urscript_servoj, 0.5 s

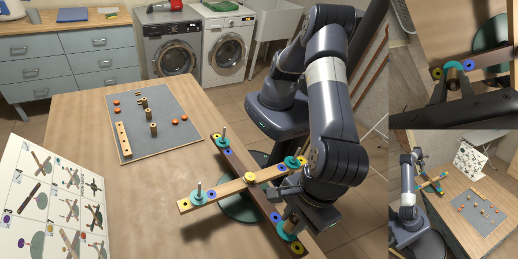R joints -57 56 49 0 75 53, 393 505 137, 0 0 -100, 6 -100 0, 25. Torso joints 533. Base. Camera 696 637 636, -26 -69 -67, -94 34 2
servoj([-0.9881, 0.9804, 0.8468, -0.0012, 1.3134, 0.9268])
rq_move(197)
set_torso([0.533])
set_base([0.000, 0.000, 0.0000])

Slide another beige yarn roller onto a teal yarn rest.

servoj([-0.9870, 0.9631, 0.8334, -0.0013, 1.3446, 0.9257])
rq_move(167)
set_base([0.000, 0.000, 0.0001])
